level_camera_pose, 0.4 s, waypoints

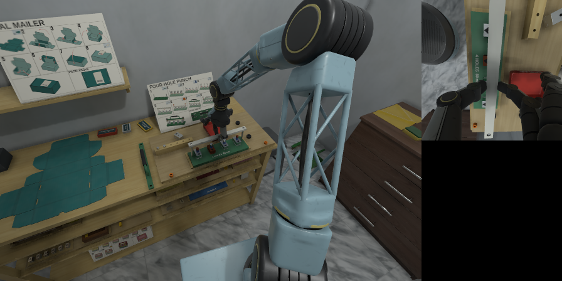R 40 690 720, -2 100 4, -40 -5 91, 17, tips 0 -21 175, 30 106 171, 0 19 178, -30 107 170. Camera 1635, 0 71 70, 100 0 0
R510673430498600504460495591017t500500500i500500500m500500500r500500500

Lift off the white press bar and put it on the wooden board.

R511663431498600504461495592002t500523490i500492504m500464482r500491506
